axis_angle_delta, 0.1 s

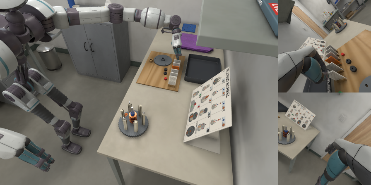R 515 -496 340, 0 0 -100, 100 0 0, 119, tips 21 -14 152, 30 130 154, 6 130 155. L 913 480 137, 30 -13 -95, -20 96 -19, 3, tips 22 -41 153, 24 -75 155, 8 -54 93. Base. Camera 915 -585 844, -20 65 -73, 96 27 -2

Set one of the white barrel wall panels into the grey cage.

right position: 0.0 0.0 0.0; middle: 0.0 0.0 0.0
left position: 0.1 0.0 -1.7; gripper: 0.4; thumb: 0.0 0.0 0.0; index: 0.0 0.0 0.0; middle: 0.0 0.0 0.0
base: 0.0 0.0 0.0
